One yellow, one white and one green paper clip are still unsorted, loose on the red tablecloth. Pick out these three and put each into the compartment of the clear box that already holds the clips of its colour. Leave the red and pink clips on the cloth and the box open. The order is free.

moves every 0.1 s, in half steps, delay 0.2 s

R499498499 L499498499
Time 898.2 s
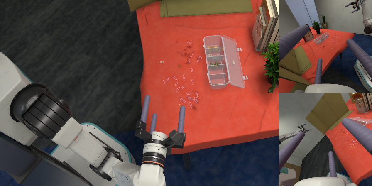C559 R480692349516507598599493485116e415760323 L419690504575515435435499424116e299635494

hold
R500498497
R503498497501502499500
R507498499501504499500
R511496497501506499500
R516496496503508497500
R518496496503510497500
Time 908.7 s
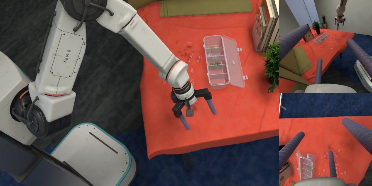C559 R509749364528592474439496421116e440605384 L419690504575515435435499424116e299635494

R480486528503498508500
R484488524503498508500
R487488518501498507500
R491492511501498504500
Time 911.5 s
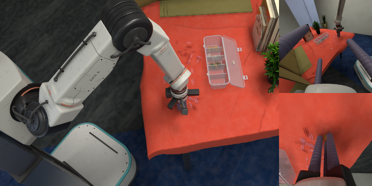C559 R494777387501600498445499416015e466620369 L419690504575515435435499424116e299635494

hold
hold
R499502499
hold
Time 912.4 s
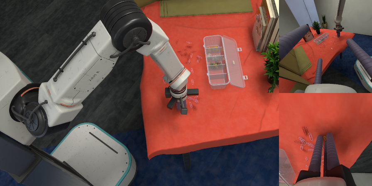C559 R493777388501600498445499416015e466621370 L418689504575515435435499424116e299635494

R497514500500500500495
hold
hold
R499514499497500500500
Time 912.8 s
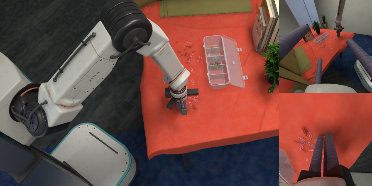C559 R493777388501600499445500416011e466621369 L418690504575515435435499424116e299635494

hold
hold
R499512499
R500502497
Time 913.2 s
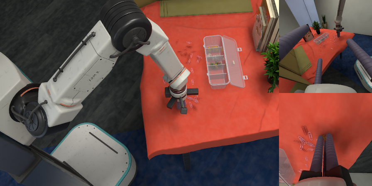C559 R493777388501600498445499416011e466621370 L418690504575515435435499424116e299635494

R500488497500500500495
R499464496500500500495
R496450496499500499495
R497464497e480478503
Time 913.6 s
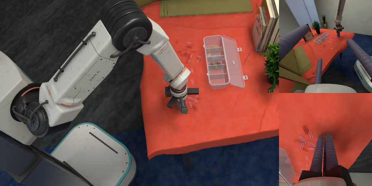C559 R493775388501600498445499416011e465620369 L419690504575515435435499424116e299635494

Re494496506
R500498500
hold
hold
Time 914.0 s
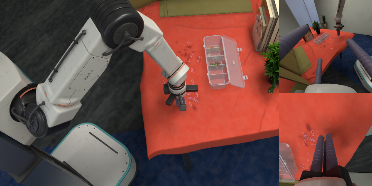C559 R493769388502600498445499416010e462614368 L418689504575515435435499424116e299635494

hold
hold
hold
hold
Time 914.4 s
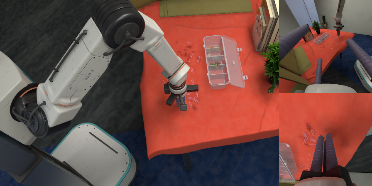C559 R493769388501600497445499416010e462614368 L419690504575515435435499424116e299635494

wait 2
R506474514507496490500
R513450530516492479500
R517440545520490475500
R521444558523490472500
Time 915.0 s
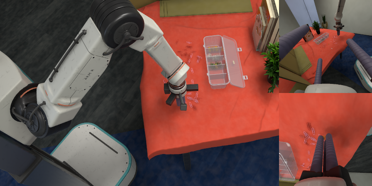C559 R494768389504600500446502416010e460612367 L419690504575515435435499424116e299635494

R527454569521488470500
R529464581520486472500
R534476593520484472500
R535484601517482472500
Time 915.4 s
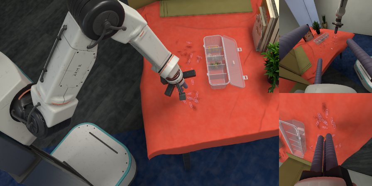C559 R499756402524596516456526414010e451604369 L418689504575515435435499424116e299635494

R534488605514480475500e487528558
R532490606510480479500
R532490603503482486500
R532492603497482492500
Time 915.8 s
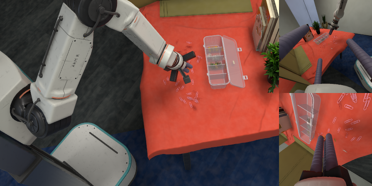C559 R506752424539586532475543413010e446607381 L419690504575515435435499424116e299635494

R532494601489482494500
R532494595483484497500
R534494582476488499500
R538494567473492498500
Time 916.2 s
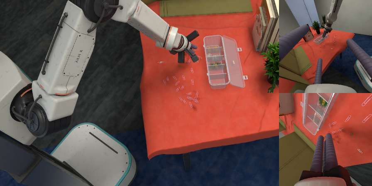C559 R514750447541584535491542410010e445614391 L418690504575515435435499424116e299635494

R544498550473494498500
R554506523470496498500
R558514504470498498500
R548526495472500500500
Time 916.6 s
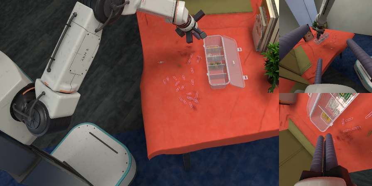C559 R523750463539590520498523403010e447625398 L418690504575515435435499424116e299635494

R531532492477500500500
R513520493487500499500
hold
hold
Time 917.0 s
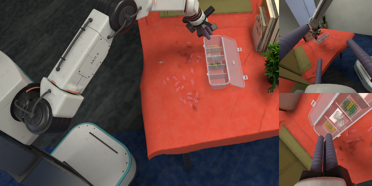C559 R533756464539592501499502400010e452641403 L419690504575515435435499424116e299635494

hold
R504510496
R510524493
R516540493
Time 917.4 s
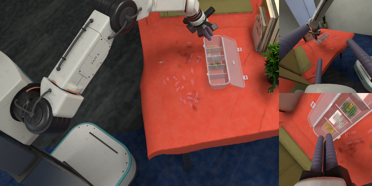C559 R533756463539592500499500400010e452642404 L418690504575515435435499424116e299635494

R521550496
R521550496
R518542496
R513526499
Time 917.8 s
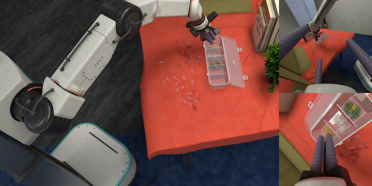C559 R537765463539592499499500400010e455650404 L418690504575515435435499424116e299635494

R507514499501500499510
R503504497500500500505
hold
hold
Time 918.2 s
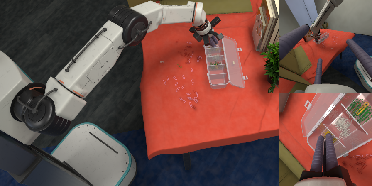C559 R540772463539592500499500400010e457658404 L419690504575515435435499424116e299635494

hold
R497498497
hold
hold
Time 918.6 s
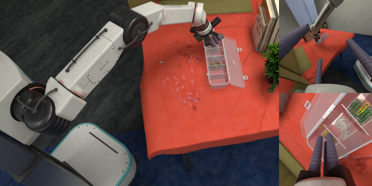C559 R540772463539592499499500400015e457658404 L418690504575515435435499424116e299635494

hold
hold
hold
hold
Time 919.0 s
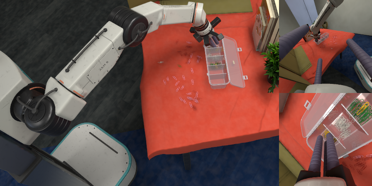C559 R540772463539592499499500400015e457658404 L418690504575515435435499424116e299635494

hold
hold
hold
hold
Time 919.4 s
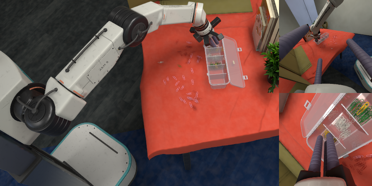C559 R540772463539592499499500400015e457658404 L418690504575515435435499424116e299635494

hold
R489476497
R479450499
R470428501504498501500e480436500
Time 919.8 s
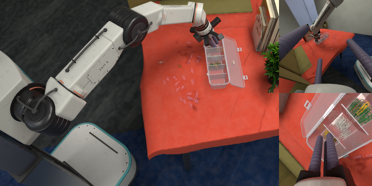C559 R540772463539592499499500400015e457658404 L418690504575515435435499424116e299635494

R463424500507496501500e479426493
R465434501516492499500e485422482
R465450501525488497500
R458464500530484496500
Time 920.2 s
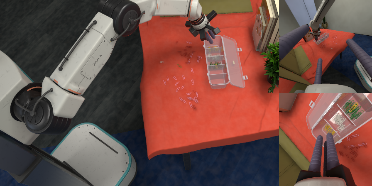C559 R535761463539592502500502400015e452642403 L419690504575515435435499424116e299635494

R443472497530482496500
R429480494528480494500
R418488491524478493500
R408498484513476493500
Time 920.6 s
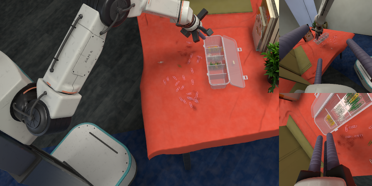C559 R524750463540588526512523404015e449624396 L419690504575515435435499424116e299635494

R404504480500476497500
R405510478489478503500
R410514477480480508500
R418520477473482513500
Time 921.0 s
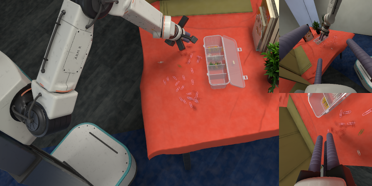C559 R504749460538583542530532410015e440615395 L418690504575515435435499424116e299635494

R431526479470484515500
R444530480472488517500
R451532481472490520500
R455536483472490520500e547538496
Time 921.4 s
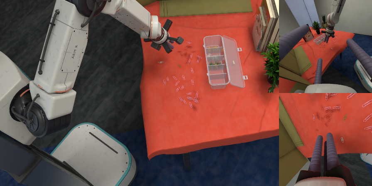C559 R486754456526592531541518411015e439612393 L418690504575515435435499424116e299635494

R462536484472492520500
R466536486472492520500
R476532487476494515500
R486520491487498510500
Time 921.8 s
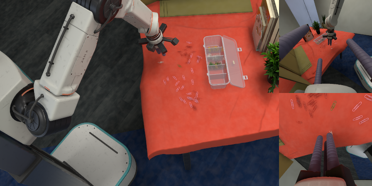C559 R476762452511599511546505411015e447618392 L418690504575515435435499424116e299635494

hold
hold
hold
hold
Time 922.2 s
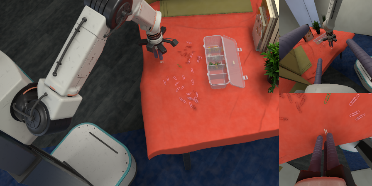C559 R473767451503600500548499412015e452624393 L419690504575515435435499424116e299635494

hold
hold
hold
hold
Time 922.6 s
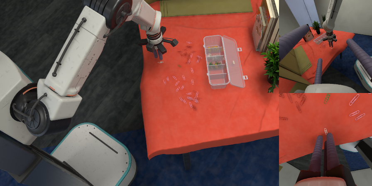C559 R473767451503600500548499412015e452624393 L418690504575515435435499424116e299635494

hold
hold
hold
hold
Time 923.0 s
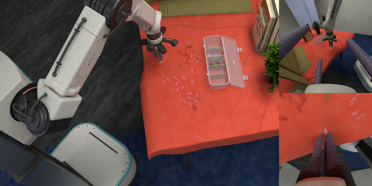C559 R473767451503600500548499412015e452624393 L418690504575515435435499424116e299635494

R500524497
R501546496
R501546496
R500532497500500500500
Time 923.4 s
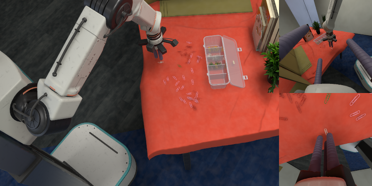C559 R473769451503600500548499412015e452626394 L418690504575515435435499424116e299635494

R500520497
R500510497500500500500
R497506497
R494506497
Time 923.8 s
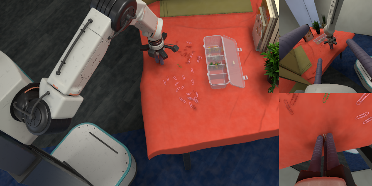C559 R473777451503600500548498412015e453632397 L419690504575515435435499424116e299635494

hold
hold
hold
R496506499
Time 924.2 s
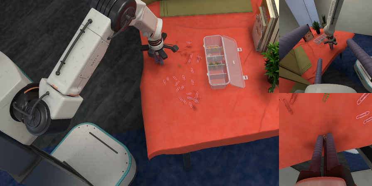C559 R473777451503600500548499412014e453632397 L418690504575515435435499424116e299635494

R494506497
hold
hold
hold
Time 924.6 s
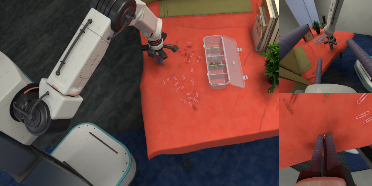C559 R472777451503600500548498412014e453632397 L418690504575515435435499424116e299635494

R496510499
R494512497
R494514497
R493514499
hold
R493514499500500500496
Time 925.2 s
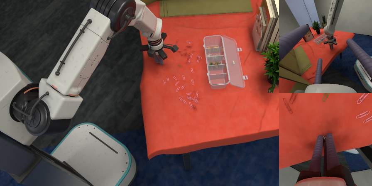C559 R472777451503600500548498412014e453632397 L418690504575515435435499424116e299635494

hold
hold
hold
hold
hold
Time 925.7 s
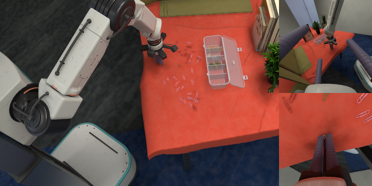C559 R472777451503600500548498412011e453632398 L418690504575515435435499424116e299635494

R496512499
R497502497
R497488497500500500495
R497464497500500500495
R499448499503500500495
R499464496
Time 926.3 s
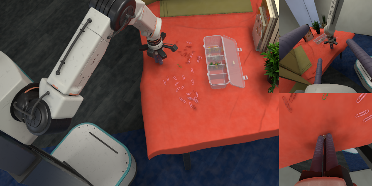C559 R472775451503600499548498413011e452631397 L419690504575515435435499424116e299635494

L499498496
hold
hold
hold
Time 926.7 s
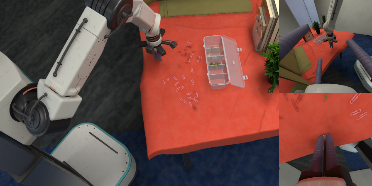C559 R472769450503600500548499413011e452626394 L418689504575515435435499424116e299635494

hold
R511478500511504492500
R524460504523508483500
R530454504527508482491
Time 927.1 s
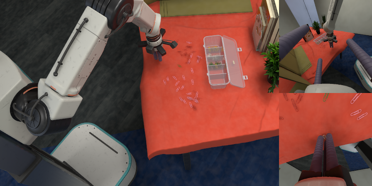C559 R472769451503600501548499412011e452626394 L418690504575515435435499424116e299635494

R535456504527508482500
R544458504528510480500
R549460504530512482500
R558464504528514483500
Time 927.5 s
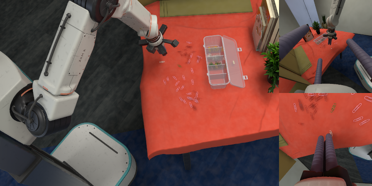C559 R480759452518596521543511410008e444616392 L418690504575515435435499424116e299635494

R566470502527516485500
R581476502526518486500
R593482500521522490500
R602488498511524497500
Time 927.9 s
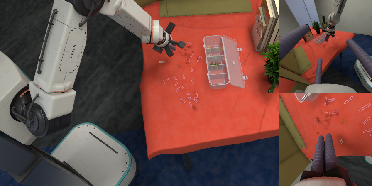C559 R493752453533587537535525410008e437611394 L418690504575515435435499424116e299635494

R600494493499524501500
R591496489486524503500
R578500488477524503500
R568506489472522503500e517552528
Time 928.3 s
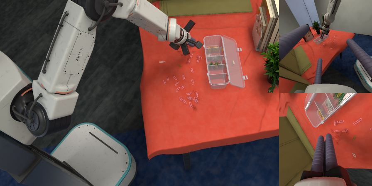C559 R515750453540585534518529406008e444616393 L419690504575515435435499424116e299635494

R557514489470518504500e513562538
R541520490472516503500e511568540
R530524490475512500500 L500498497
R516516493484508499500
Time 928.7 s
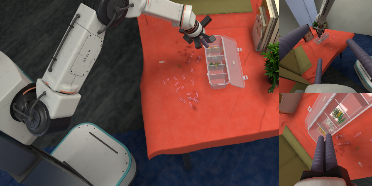C559 R530753451541591510503509400008e448625397 L418690504575515435435499424116e299635494

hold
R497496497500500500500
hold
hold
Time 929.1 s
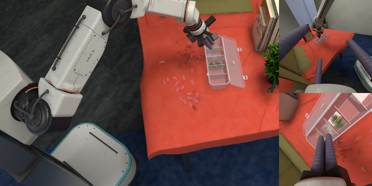C559 R533756450541591499498499400008e449633401 L419690504575515435435499424116e299635494

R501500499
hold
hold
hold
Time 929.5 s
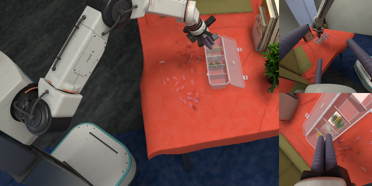C559 R533756450541591499498500400008e449633401 L419690504575515435435499424116e299635494

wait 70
R496498499503498500510
R479496501513494499507
R460494506524488499500
R450492507530482499500
R446492508531480497500
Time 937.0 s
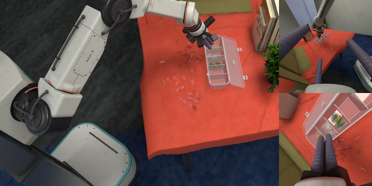C559 R531756450541591504500504400008e449631400 L419690504575515435435499424116e299635494

R438492508528480497500
R431490507524478496500
R417490507514474494500
R405492504504470496500
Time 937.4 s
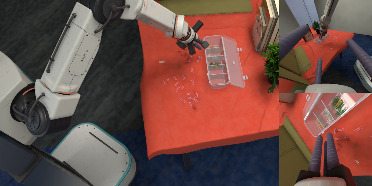C559 R519754452541587529515525404015e446621395 L418690504575515435435499424116e299635494

R405494501492472500500
R414500498480476506500
R426508497475480511500
R438518494473484515500
